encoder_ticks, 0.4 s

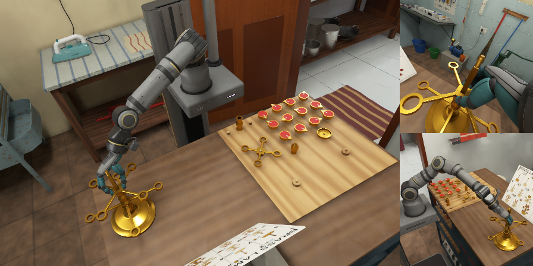R joints 13 52 -56 81 63 28 10, 470 -461 172, 42 0 -91, 2 -100 1, 25, tips 13 21 104, 17 58 105, 3 59 105. Torso joints 592. Base. Camera 1013 -363 830, -66 24 -71, 44 89 -12
2193,2638,1416,2968,2768,2367,2166,25,13,21,104,17,58,105,3,59,105,592,0,0,2048

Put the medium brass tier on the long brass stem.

2194,2641,1415,2964,2767,2370,2169,27,13,20,104,17,60,105,3,60,105,592,0,0,2048
